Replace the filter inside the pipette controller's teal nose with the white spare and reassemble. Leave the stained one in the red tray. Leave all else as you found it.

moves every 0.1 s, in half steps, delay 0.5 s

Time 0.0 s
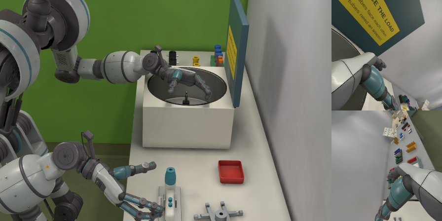C532 R496728512597516520514532406119t521486652i530630654m506630655e340767517 L528739662509509401401491491119t521513652i530370654m506370654e396764757

hold
L502490510500496504500
L506476523499492511500
L510458538499486520500
L513446551500482527500
L516438559500480531500
L516438562499480533500
L516440562499478533500
L517442560500478531500
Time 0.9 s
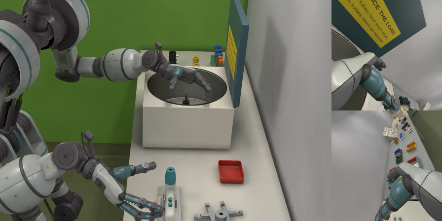C532 R496729512597516520514532406119t521486652i530630654m506630655e340767517 L530734666513509401402484486119t521513652i530370654m506370654e396763758

L517446560500480531500
L517448560499480533500
L517452560499480533500
L519454561502478532500
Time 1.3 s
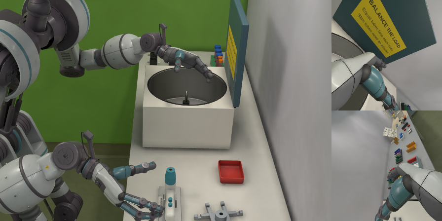C532 R496728512597516520514532406119t521486652i530630654m506630655e340767517 L533724677523512403410466474119t521513652i530370654m506370654e399760762

L519456561502478532500
L517456560500480531500
L517458560499480533500
L519458561499480533500
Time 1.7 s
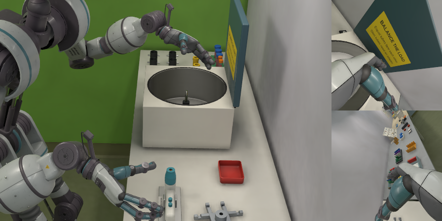C532 R496728512597516520514532406119t521486652i530630654m506630655e340767517 L537712691535518408427444461119t521513652i530370654m506370654e411750771

L520456559502480532500
L519460556500480531500
L516464548500484527500
L511474537501488521500
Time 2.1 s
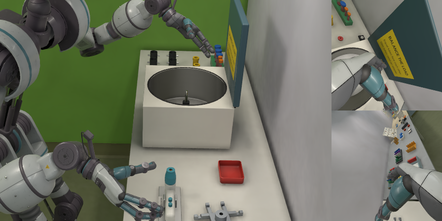C532 R496729512597516520514532406119t521486652i530630654m506630655e340767517 L541703703544527414448430452119t521513652i530370654m506370654e421738780

L507482521501492512500
hold
hold
hold
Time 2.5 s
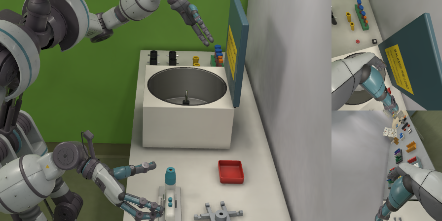C532 R496729512597516520514532406119t521486652i530630654m506630655e340767517 L544696715548536420471421447119t521514652i530370654m506370654e430723787

hold
B499500500
B492503500
B480507500
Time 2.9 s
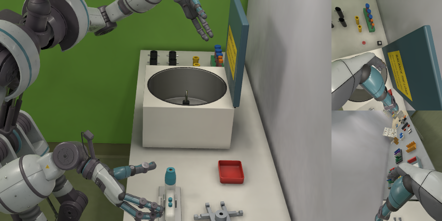C532 R496729512597516520514532406119t521486652i530630654m506630655e340767517 L545693718549539422477420445119t521514652i530370654m506370654e432719789

B466511500
L488496510500500500500 B454515500
B444519500
B439521500
B437521501
B439520501
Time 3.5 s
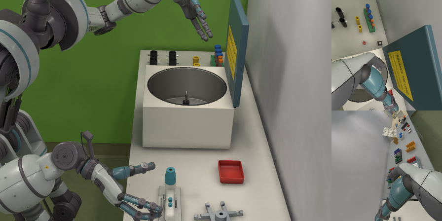C532 R494730514597516520514532406119t521486652i530630654m506630655e335767521 L543694720549539422477420445119t521514652i530370654m506370654e426719793

B444518500
B453516500
B464512500
B477508500
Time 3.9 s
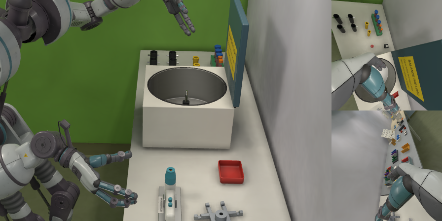C532 R473728528597515520514532406119t521486652i530630654m506630655e314767535 L522693735549539422477420445119t521514652i530370654m506370654e406718807

hold
hold
hold
hold
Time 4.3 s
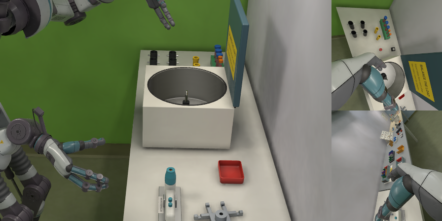C532 R454728542597515520514532406119t521486652i530630654m506630655e297767548 L502693749549539422477420445119t521514652i530370654m506370654e388718820

hold
hold
hold
hold
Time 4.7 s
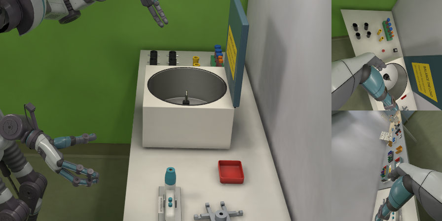C532 R451728544597515520514532406119t521486652i530630654m506630655e295767549 L499693751549539422477420445119t521514652i530370654m506370654e386718821

L504502497
hold
hold
Li499500500m500502500
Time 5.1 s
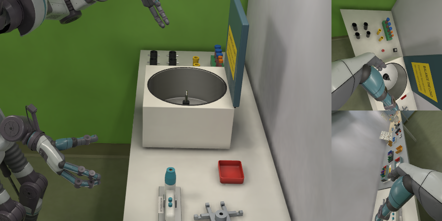C532 R451728544597515520514532406119t521486652i530630654m506630655e295767549 L500693751549539422477420445119t521514652i530370654m506370654e387718821

Li497500500m500524498
Li494500500m500554482
Li493500499m502568454
Lm503551448
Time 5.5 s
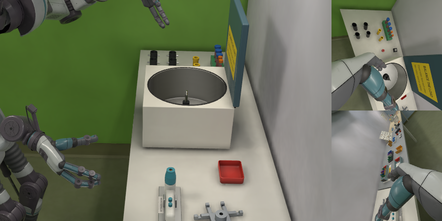C532 R451729544597516520514532406119t521486652i530630654m506630655e295767549 L500694750549539422477420445119t521514652i530370654m506370654e387718821

Lm502523461
Lm501506483
Lm500502492
Li499501500m500500494
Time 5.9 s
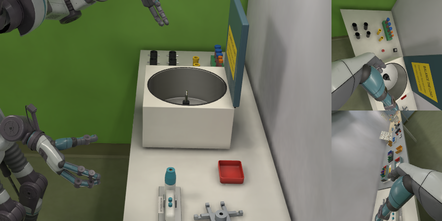C532 R451729544597516520514532406119t521486652i530630654m506630655e295767549 L500694750549539422477420445103t521514652i526371653m505409646e387718821

R508502506497498505500t500503501i500497501m500496500 L500502487500504496500t500497501i499504500
R521504517494496513500t500507501i500493501m500493500 L500506464500512491500t500493501i500507500
R540508528489494522500t500510501i500490501m500490500 L501512436501520485500t500490501i500507499
R553512537489492528500t500511501i500489500m500489500e592482440 L503516417502526479500t500489501i500507499
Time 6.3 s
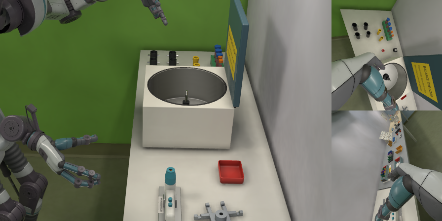C532 R451728544597516520514532406119t521486652i530630654m506630655e295767549 L500694750549539422477420445083t521514652i522375654m508446598e387718821

R560512541486490533500t500510500i500490500m500489500 L504518406502530474500t500490500i500507499
R561512543483488534500t500511500i500490500m500489500 L503518403500532473500t500490500i500508500
R560512545483488534500t500510500i500490500m500489500 L501518398498532472500t500489500i500510500
R561514548485488535500t500511500i500489500m500489500 L499520397498530472500t500489500i500511500
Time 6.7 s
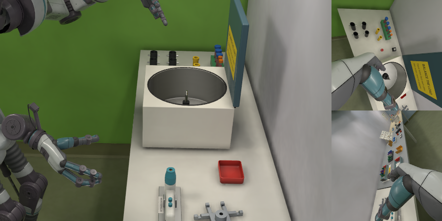C532 R454729546595521521514530406113t521491653i530624655m506625654e302766544 L500694746547538420471421446075t522509653i521382656m508445593e387719820

R561512548485488535500t500511500i500489500m500488500e631482482 L499522393498528472500t500489500i500511500e517508493
R564512547485488535500t500510500i500489500m500488500e631480491 L500526391498528472500t500490500i500511500
R562514546485488535500t500509500i500489500m500488500e629478501 L501530389497528470500t500490500i501511500
R564514547485488535500t500509500i500495500m500495500e628478512 L499532388497528470500t500490500i500506500
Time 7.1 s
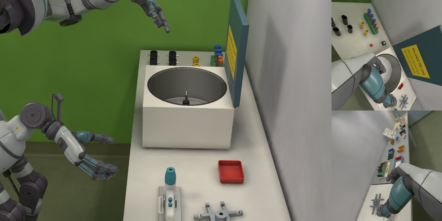C532 R464732554588541523514524404090t522503653i530613655m506613654e319764536 L500697729537533413451427452059t522498653i522390655m508445593e388722819

R563514549485488535500t500508500i500495500m500495500e623476518 L497534389496524471500t499491500i500505500
R563514549486488533500t500502499i500495499e620474523 L497536389498522472500t500502500i500501500
R563516549486490533500t501513498i500486498m500492499e616472528 L497540389498520472500t500493498i501513498m500500498e542568443
R562516546483490534500t500501500i500498500m500498500 L498544392500518473500t500499500i500502500m501500500
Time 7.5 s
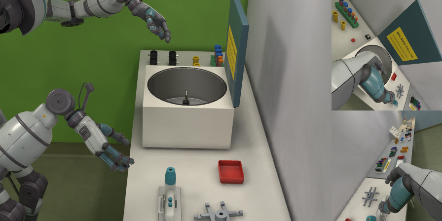C532 R477737564572565523517516403060t521517653i530598655m506597655e351760533 L500702704522527406427440466038t522484653i522405655m508445593e394723817

R557512542485490531500t500504500i500498500m500498500 L495540402501514476500t500495500i500501500
R547514536489490526500t499496501i500506501m500502501 L493538419501510480500t500497501m500500501
R540512533491492522500m500502500e565452503 L494534430502506483500t501490498i502510498m500500499
R540514533489492522500e570406466 L492538429502504483500t500499500i500499500m499500500
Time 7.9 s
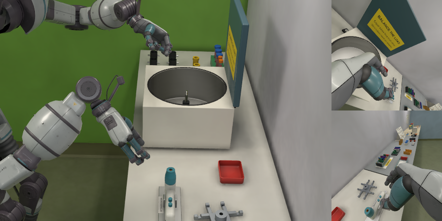C532 R489741574553583520521510403046t522524653i530590654m506591654e375755538 L499709682510523403412456480028t521477653i522410655m508445593e403730810

R543522530487492527500t500499500e578376456 L491548418505504480500t500501500
R542538527487490531500e577388475 L490564408510500480500i499494501m500500501
R536550522487490531500e564418501 L488570407512496481500
R523556516489490528500e547446508 L482578413515492483500
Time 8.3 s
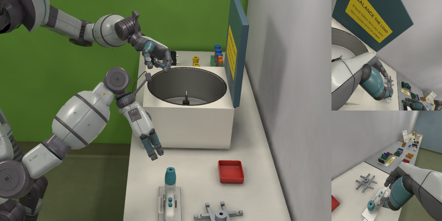C532 R498744581535593514525505403039t522528653i530587654m506588654e390750543 L498716665505523403406469488022t522472653i522414655m509445593e407741800

R510546507492492521500e530466508 L479580421519486485500
R501530503496496513500e515482505 L476584430521480488500
R498516499 L476588439523474494500
L477588451525470499500
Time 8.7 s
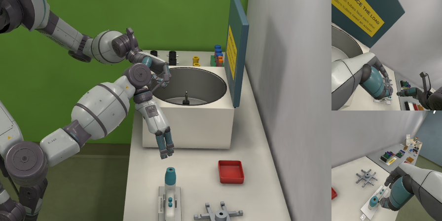C532 R506750588514599505531501405043t521526653i530590655m506590654e408726539 L496728647506527404402484489021t522471653i523413655m508445593e408760780

R500500500 L478584463526468502500e438560391
L480578472524468505500e444546401
L483574480522466509500e448536407
L487562487518470509500e456526418
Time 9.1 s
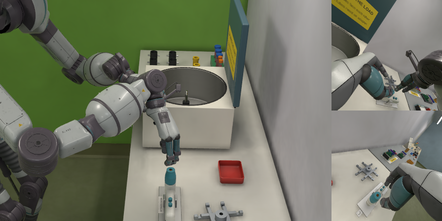C532 R508759589501600500535500406043t521526653i530590655m506590654e412722540 L494743633517536408402494480021t522471653i523413655m509446593e402772765

L489548490514476507500e467518439
L494532495511484505500
L496514498
hold
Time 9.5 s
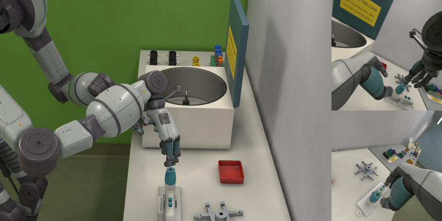C532 R508759589500600500535500406043t521526653i530590655m506590654e412722540 L490760625534551421408499460021t522471653i523413655m509446593e390784743

hold
hold
R506518501
R513538502
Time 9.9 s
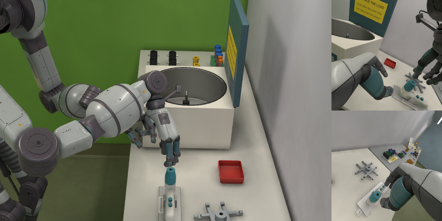C532 R508759589500600500535500406043t521526653i530590655m506590654e412722540 L488771623544561434417500444021t522471653i523413655m509446593e382789730

R516560503
R518566504
R512570504e497522514
R505568503e496520509 L500500500
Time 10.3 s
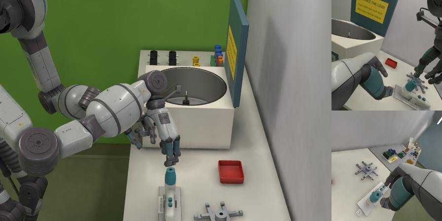C532 R508759589500600500535500406043t521526653i530590655m506590654e412722540 L487771623544561434417500444021t522471653i523413655m509446593e382788730

R501560498500500500500
R501550498t500502500i500498500m500499500
R501528498500504500500t500505500i500495500m500495500
R499512502500508500500t500505500i500495500
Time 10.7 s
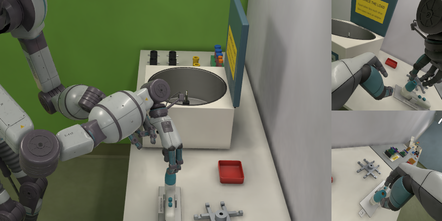C532 R511769590500600500535500406043t521526653i530590655m506590654e412726543 L487771623544561434417500444021t522471653i523413655m509446593e382789730

R499502502498510499500t500505500i500495500m500495500
R500500500498510499500t500499500i500495500m500495500
R500500500500508500500i500499500m500495500
Rm500495500
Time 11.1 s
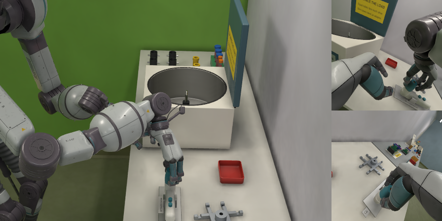C532 R512782590500600500535500406042t521527653i530589655m506590654e411731545 L487771623544561434417500444021t522471653i523413655m509446593e382789730

R500500500t501508498i500495498m500499499
R500500500500490500500t502522495i500486496m500495497
R501500503500452500500t503532491i500480494m500492496e474480454
R501498503501410498500t502524494i500484496m500493498
